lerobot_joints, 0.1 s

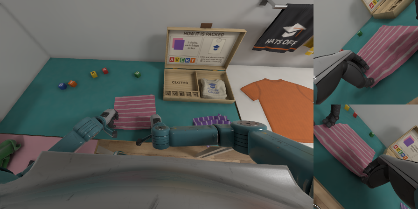R joints 42 13 -96 103 -1 -84 90, 324 25 802, 0 1 -100, 99 14 0, 0, tips 15 44 122, 21 56 124, 4 54 124. L joints -13 37 -23 122 0 -60 42, 339 246 812, 1 0 -100, -100 0 -1, 29, tips 15 -24 124, 21 -68 125, 4 -68 125. Torso joints 380. Base. Head 3 60. Camera 112 4 1419, 50 3 -87, 6 -100 0
{"right_j1.pos": 41.9, "right_j2.pos": 13.2, "right_j3.pos": -96.2, "right_j4.pos": 102.7, "right_j5.pos": -1.2, "right_j6.pos": -84.5, "right_j7.pos": 89.9, "right_grip.pos": 0, "right_thumb_x.pos": 15.4, "right_thumb_y.pos": 43.5, "right_thumb_z.pos": 121.8, "right_index_x.pos": 21.1, "right_index_y.pos": 55.6, "right_index_z.pos": 124.4, "right_middle_x.pos": 3.9, "right_middle_y.pos": 54.4, "right_middle_z.pos": 124.0, "left_j1.pos": -12.9, "left_j2.pos": 36.6, "left_j3.pos": -22.5, "left_j4.pos": 122.1, "left_j5.pos": 0.3, "left_j6.pos": -59.7, "left_j7.pos": 42.3, "left_grip.pos": 30, "left_thumb_x.pos": 15.5, "left_thumb_y.pos": -24.1, "left_thumb_z.pos": 124.3, "left_index_x.pos": 20.9, "left_index_y.pos": -68.4, "left_index_z.pos": 125.2, "left_middle_x.pos": 4.0, "left_middle_y.pos": -67.9, "left_middle_z.pos": 125.3, "t1.pos": 379.8, "forward.pos": 0.0, "left.pos": 0.0, "turn_left.pos": 0.0, "pan.pos": 3.2, "tilt.pos": 60.0}

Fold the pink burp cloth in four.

{"right_j1.pos": 41.9, "right_j2.pos": 13.2, "right_j3.pos": -96.2, "right_j4.pos": 102.7, "right_j5.pos": -1.2, "right_j6.pos": -84.5, "right_j7.pos": 89.9, "right_grip.pos": 0, "right_thumb_x.pos": 16.7, "right_thumb_y.pos": 51.5, "right_thumb_z.pos": 118.7, "right_index_x.pos": 20.5, "right_index_y.pos": 48.0, "right_index_z.pos": 121.5, "right_middle_x.pos": 4.1, "right_middle_y.pos": 52.4, "right_middle_z.pos": 123.1, "left_j1.pos": -12.1, "left_j2.pos": 36.4, "left_j3.pos": -22.7, "left_j4.pos": 121.6, "left_j5.pos": 0.6, "left_j6.pos": -59.9, "left_j7.pos": 42.0, "left_grip.pos": 16, "left_thumb_x.pos": 15.5, "left_thumb_y.pos": -33.0, "left_thumb_z.pos": 124.3, "left_index_x.pos": 20.9, "left_index_y.pos": -61.4, "left_index_z.pos": 125.2, "left_middle_x.pos": 4.0, "left_middle_y.pos": -63.6, "left_middle_z.pos": 125.3, "t1.pos": 379.8, "forward.pos": 0.0, "left.pos": -0.1, "turn_left.pos": 0.0, "pan.pos": 3.2, "tilt.pos": 60.0}
